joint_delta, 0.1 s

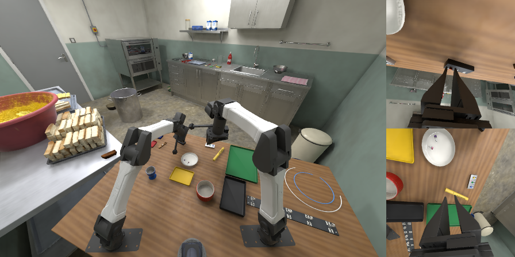R joints 25 24 67 81 95 113, 434 -95 1011, 17 -1 -99, 98 4 17, 18. L joints 25 48 63 32 90 1, 582 55 876, 54 -25 -80, 41 91 0, 16. Camera -74 -2 1508, 79 -2 -62, -2 -100 0

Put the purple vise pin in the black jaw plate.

R500500500500500500499 L500494505499500500499
